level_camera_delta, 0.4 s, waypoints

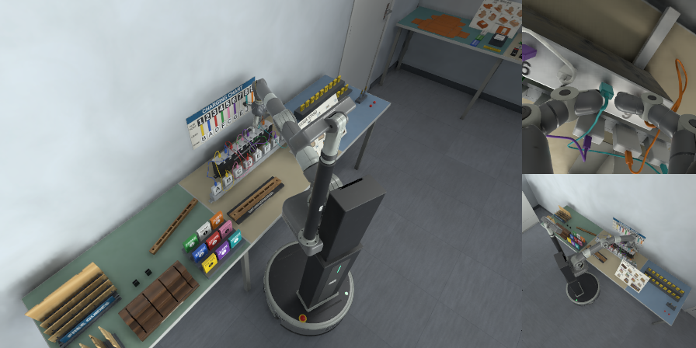R -20 1282 1513, -5 100 1, 28 0 96, 11, tips 0 -19 157, 30 124 157, 0 16 159, -30 121 160. Base. Camera 1442, 0 76 65, 100 0 0

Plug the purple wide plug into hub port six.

R501511499500500500489t500508496i500491507m500486494r500493506 B500500500
